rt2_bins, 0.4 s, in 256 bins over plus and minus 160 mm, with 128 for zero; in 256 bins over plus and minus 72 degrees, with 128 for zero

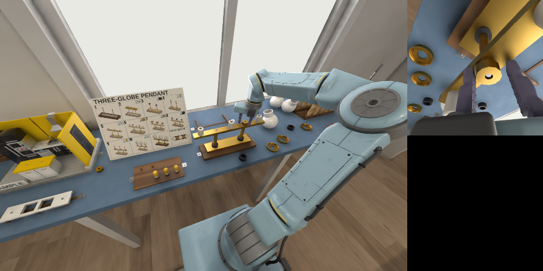R 446 -212 1019, 0 0 -100, 63 77 0, 36. Base. Camera 18 158 1429, 69 -23 -69, -32 -95 0

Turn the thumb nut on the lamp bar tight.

0 129 129 128 128 128 129 226 128 128 128
